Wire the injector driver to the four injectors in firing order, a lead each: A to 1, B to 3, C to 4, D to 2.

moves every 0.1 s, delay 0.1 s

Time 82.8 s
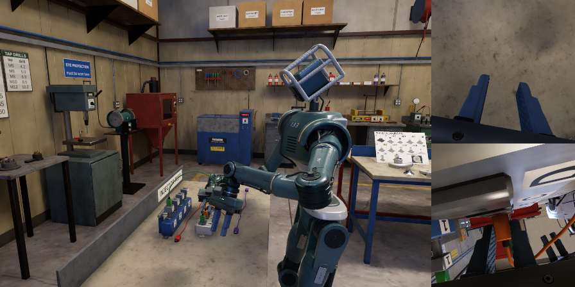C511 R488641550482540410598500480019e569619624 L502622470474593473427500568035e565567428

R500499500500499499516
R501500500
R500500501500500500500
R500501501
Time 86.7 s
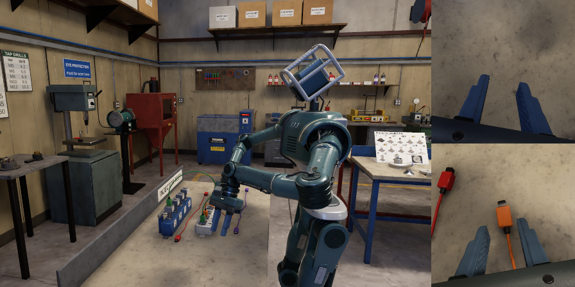C511 R511651622489576564599500517035e542577651 L502621470474593473427500568035e565567428

R498512510
R499509507
R500504504
hold
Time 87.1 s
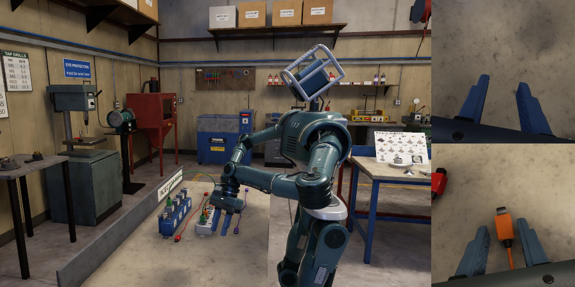C511 R511656626490577563599500516035e543578652 L502621470474593473427500568035e565567428

hold
R500500499500500500465
hold
R500500500
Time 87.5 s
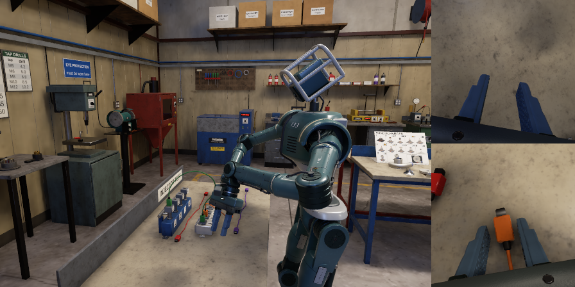C511 R511656626490577563599500516031e543578652 L502621470474593473427500568035e565567428

hold
hold
hold
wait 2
R499494496
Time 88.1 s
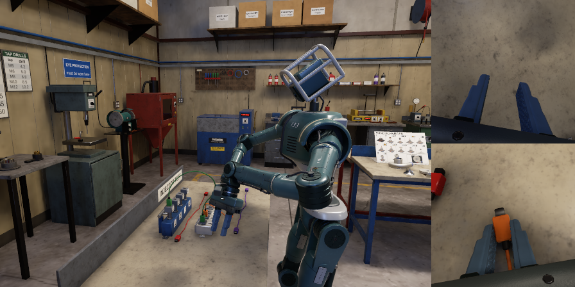C511 R511656626490577563599500516019e543578652 L502621470474593473427500568035e565567428

R498487491498501500500
R495476481491502500500
R490467473484504500500
R479460464477506500500
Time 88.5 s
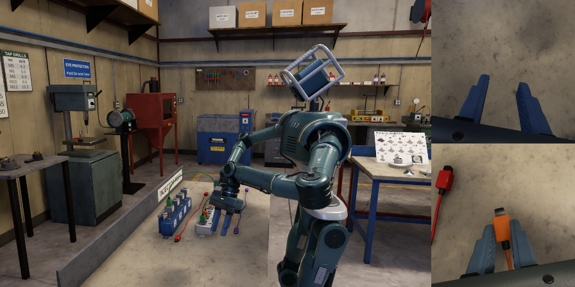C511 R508647619491584554599502513019e543574654 L502621470474593473427500568035e565567428

R470459458472508501500
R462460456470508501500
R456460456469509502500
R454460457468508502500
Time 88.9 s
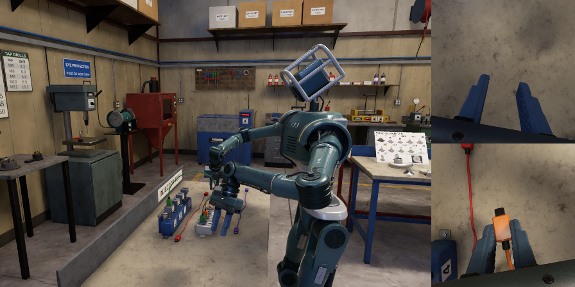C511 R495632603494598521600506501019e541569654 L502621470474593473427500568035e565567428

R454459458467507502500
R453458458466505503500
R453460458466504503500
R453465458465503502500
